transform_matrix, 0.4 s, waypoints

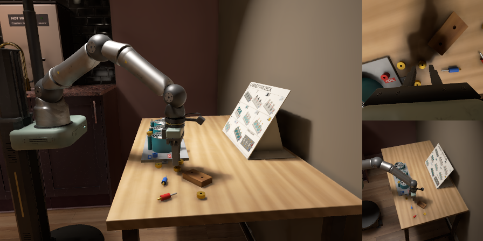R 595 -362 43, 0 0 -100, -19 -98 0, 33. Camera 559 -1179 374, 7 97 -23, 100 -7 -2
matrix: 0.981 -0.194 -0.002 0.595 -0.194 -0.981 -0.003 -0.362 -0.002 0.003 -1.000 0.043; gripper: 0.033

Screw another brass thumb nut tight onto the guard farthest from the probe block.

matrix: 0.981 -0.195 -0.002 0.598 -0.195 -0.981 -0.003 -0.363 -0.001 0.004 -1.000 0.016
